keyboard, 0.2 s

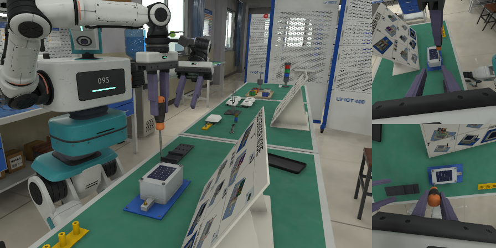R -77 192 776, 1 100 0, -59 0 -81, 33. L -2 198 889, -24 71 -66, -94 0 34, 46. Base. Camera 427, 0 29 96, 100 -1 0

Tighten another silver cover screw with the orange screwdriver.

R> s1 q26 x32
